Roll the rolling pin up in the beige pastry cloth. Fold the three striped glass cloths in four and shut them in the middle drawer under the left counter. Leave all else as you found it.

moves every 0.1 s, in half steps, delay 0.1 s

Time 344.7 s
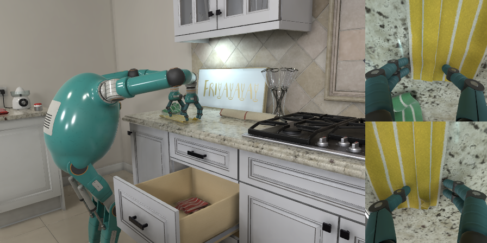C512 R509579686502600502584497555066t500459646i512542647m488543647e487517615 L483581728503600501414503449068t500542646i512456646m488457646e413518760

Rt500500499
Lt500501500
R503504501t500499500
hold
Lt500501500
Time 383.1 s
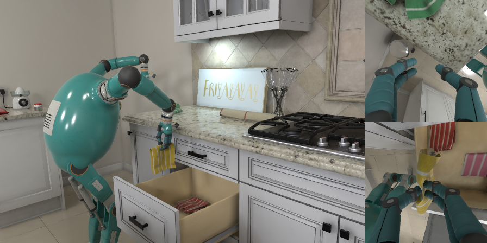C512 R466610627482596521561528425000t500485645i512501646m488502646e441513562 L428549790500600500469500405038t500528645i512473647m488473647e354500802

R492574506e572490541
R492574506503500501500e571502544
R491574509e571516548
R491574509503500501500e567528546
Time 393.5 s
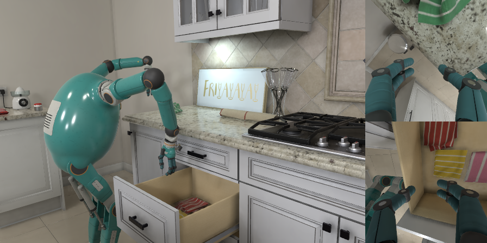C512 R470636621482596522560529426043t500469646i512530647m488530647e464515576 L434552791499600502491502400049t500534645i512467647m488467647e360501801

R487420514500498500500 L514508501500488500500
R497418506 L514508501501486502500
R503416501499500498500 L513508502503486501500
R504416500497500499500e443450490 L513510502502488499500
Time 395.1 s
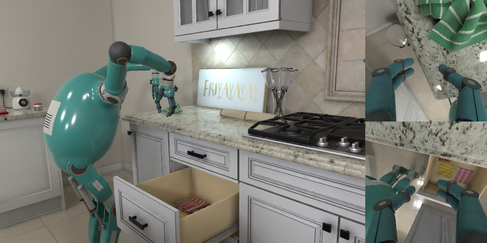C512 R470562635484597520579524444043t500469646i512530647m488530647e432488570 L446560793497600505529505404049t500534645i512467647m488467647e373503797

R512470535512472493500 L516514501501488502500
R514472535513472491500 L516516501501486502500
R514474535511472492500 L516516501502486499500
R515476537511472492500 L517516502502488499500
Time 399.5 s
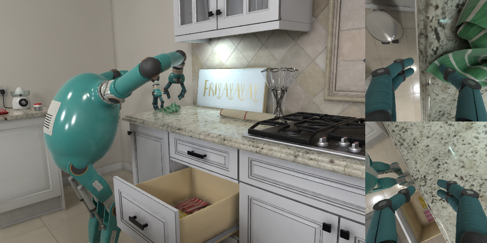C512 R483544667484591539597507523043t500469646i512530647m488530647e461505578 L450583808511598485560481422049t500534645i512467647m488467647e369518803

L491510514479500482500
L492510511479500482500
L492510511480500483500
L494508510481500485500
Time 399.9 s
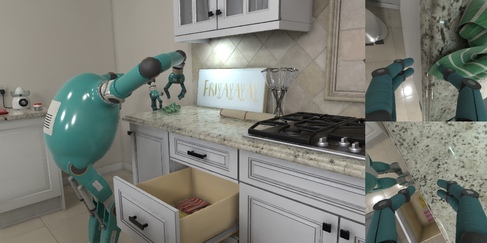C512 R483544667484591539597507523043t500469646i512530647m488530647e461505578 L448585810523593471556463426049t500534645i512467647m488467647e362524806

L497508506485500488500
L497506504489500492500
L497504504493500495500
hold
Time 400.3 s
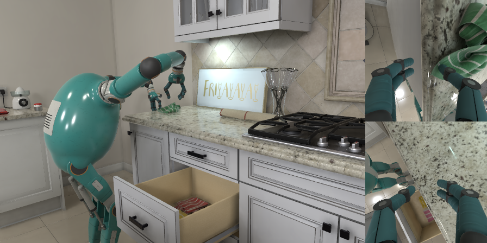C512 R483544667484591539597507523043t500469646i512530647m488530647e461505578 L447586812532585459552448432049t500534645i512467647m488467647e359528807

hold
hold
L501498497501498502500t500495500i500505500m500505500
L501496497504494503500
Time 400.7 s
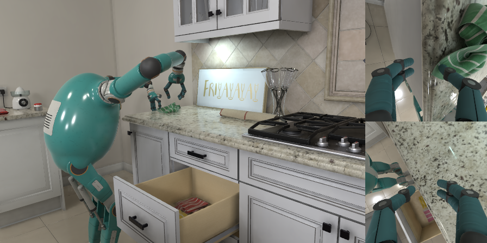C512 R483544667484591539597507523043t500469646i512530647m488530647e461505578 L447586812533584457551446433050t500534645i512467647m488467647e359529807

L501496497504492503500t500495500i500505500m500505500
L501496497504492503500t500495500i500505500m500505500
L500496496505492504500t500495500i500505500m500505500
L502496495505492504500t500495500i500505500m500505500
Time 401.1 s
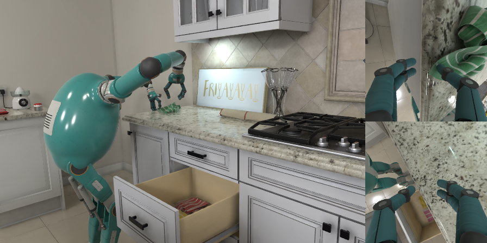C512 R483544667484591539597507523043t500469646i512530647m488530647e461505578 L447585811534586461555448435040t500529646i512473647m488473647e357527808

L503496496505494504500t500495500i500505500m500505500
L501496497506494506500t500495500i500505500m500505500
L501494497506492508500t500494500i500505500m500505500
L503494496509492509500t500494500i500505500m500505500
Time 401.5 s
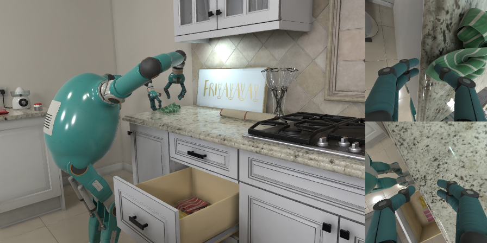C512 R483544667484591539597507523043t500469646i512530647m488530647e461505578 L447584811532588466561453436029t500524646i512478647m488478647e357525807

L504496495509496509500t500494500i500505500m500505500
L505496493510500511500t500494500i500505500m500505500
L505496493511500512500t500494500i500505500m500505500
L505496493512500514500t500494500i500505500m500505500
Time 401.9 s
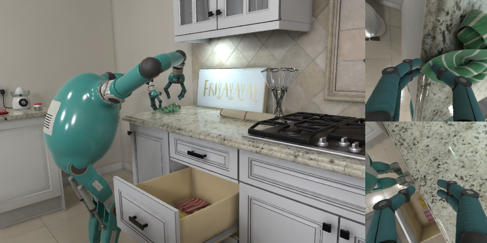C512 R483544667484591539597507523043t500469646i512530647m488530647e461505578 L448583810527592473566462435017t500518646i512484647m488484647e359522807

L504494495512500514500t500494500i500506500m500505500e526478489
L504494495514500513500t500494500i500506500m500506500
L506496494513500511500t500494500i500506500m500501500
L506496494509500509500t500494499i500506499m500500499
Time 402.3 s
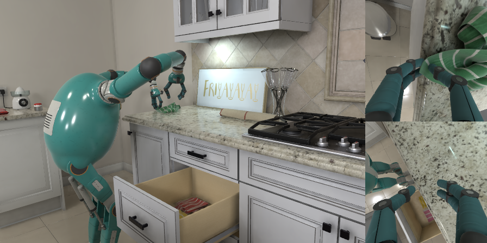C512 R483544667484591539597507523043t500469646i512530647m488530647e461505578 L449582809519596481569473433007t500513646i512489647m488488647e364518804

L504498495505500504500t500494500i500501500
L503500496501500502500t500494499i500500499
Lt500495500
Lt500491495i500511496m500508497
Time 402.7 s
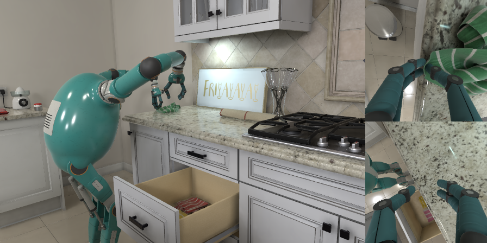C512 R483544667484591539597507523043t500469646i512530647m488530647e461505578 L449581809514598487570481431000t500505646i512491647m488488647e367516803

L500502500t500482489i500519492m500516493
Lt500475483i500525488m500523490
Lt500477484m500521490
hold
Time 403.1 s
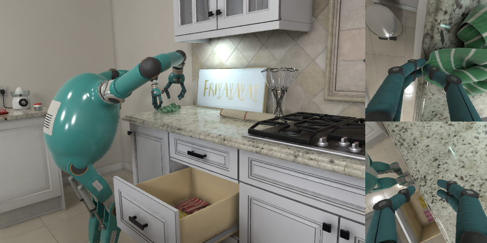C512 R483544667484591539597507523043t500469646i512530647m488530647e461505578 L449581809514598487570481431000t500502644i512492647m488490646e367517803

hold
L503494496
L501488497
L502480499
L496474502
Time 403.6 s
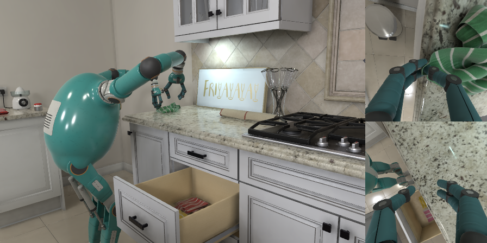C512 R483544667484591539597507523043t500469646i512530647m488530647e461505578 L449580809514598487570481431000t500501644i512494646m488492645e367516803

L498468501
L499464498497498499500
L504458491497494499500
L509454484499492498500
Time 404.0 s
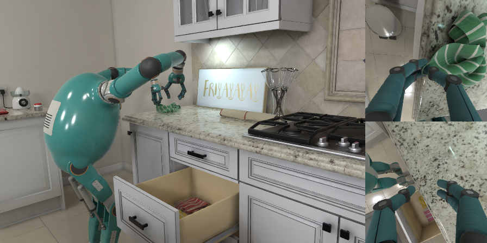C512 R483544667484591539597507523043t500469646i512530647m488530647e461505578 L449574808514598486570480432000t500501644i512495646m488493645e366514803

L516452474498492496500
L520450469496492497500
L521450466496490497500
L521450466496490497500
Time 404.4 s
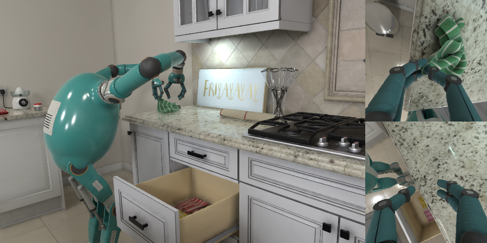C512 R483544667484591539597507523043t500469646i512530647m488530647e461505578 L452562802517597485575477437000t500501644i512495646m488493645e367509802

L517450468497490495500
L514450470497490495500
L512448471496488493500e497472490
L512448471494486492500
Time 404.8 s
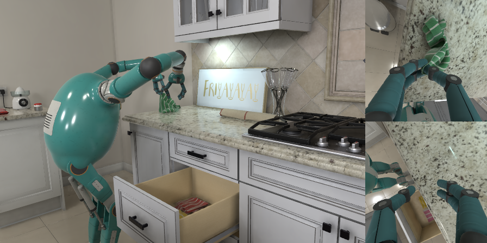C512 R483544667484591539597507523043t500469646i512530647m488530647e461505578 L456551796522596485579473444000t500501643i512495646m488493645e368505800

L509448470494486492500t500479486
L509452470496488493500
L509448470496488493500
L508446469496488493500
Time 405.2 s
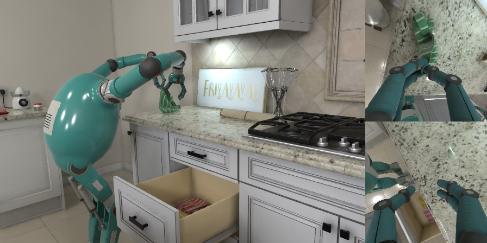C512 R483544667484591539597507523043t500469646i512530647m488530647e461505578 L458539789529594484582467453000t500501643i512495646m488493645e367499798

L507448467494488494500
L507450467494486492500
L506452468495486491500
L504450469498488492500
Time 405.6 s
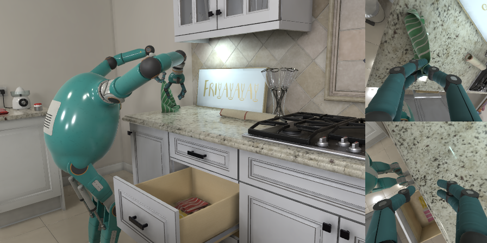C512 R483544667484591539597507523043t500469646i512530647m488530647e461505578 L460528782536592484584460463000t500501643i512495646m488493645e366495796

L503450467496488493500
L502452465495488491500e489472488
L500452462497486490500
L496452462498486492500
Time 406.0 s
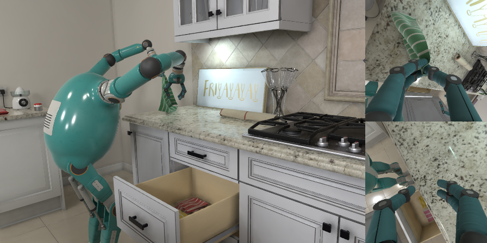C512 R483544667484591539597507523043t500469646i512530647m488530647e461505578 L461517774543589486584454472000t500501643i512495646m488493645e365490794

L496450462498488492500
L496452462496488493500
L496456459496488493500
L495456460498486492500
